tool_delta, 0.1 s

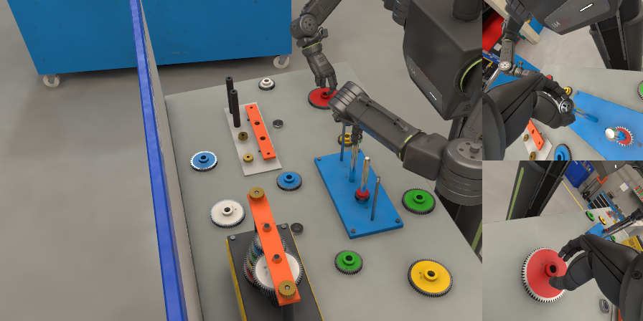R 190 998 1345, 0 100 0, 53 0 -85, 39, tips 13 14 104, 20 65 105, 5 66 105, -8 34 56, -18 33 51. L 218 868 961, 0 100 0, -31 0 -95, 26, tips 13 -18 105, 20 -56 105, 6 -56 105, -9 -36 47, -19 -36 43. Base. Camera 1047, -6 70 72, 100 8 0

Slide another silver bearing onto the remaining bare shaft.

R500500500500500500501t500500500i500500500m500500500r500499500l500500500 L500499507500500500485t501484496i499508498m500506498r500500500l500500500
